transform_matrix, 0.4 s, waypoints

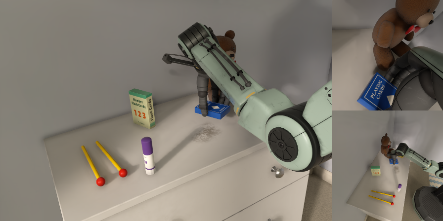R 469 -540 58, 1 0 -100, -31 -95 0, 61, tips 20 12 149, 28 93 150, 5 92 150, -16 91 146. Camera 346 253 431, 30 -85 -43, -95 -29 -9
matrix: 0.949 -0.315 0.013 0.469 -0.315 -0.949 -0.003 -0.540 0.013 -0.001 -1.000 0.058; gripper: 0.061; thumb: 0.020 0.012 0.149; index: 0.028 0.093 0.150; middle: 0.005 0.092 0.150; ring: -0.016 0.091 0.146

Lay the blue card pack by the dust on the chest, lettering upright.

matrix: 0.773 -0.635 0.001 0.432 -0.635 -0.773 0.003 -0.539 -0.001 -0.003 -1.000 0.043; gripper: 0.047; thumb: 0.019 0.026 0.148; index: 0.027 0.086 0.149; middle: 0.005 0.088 0.149; ring: -0.016 0.088 0.145
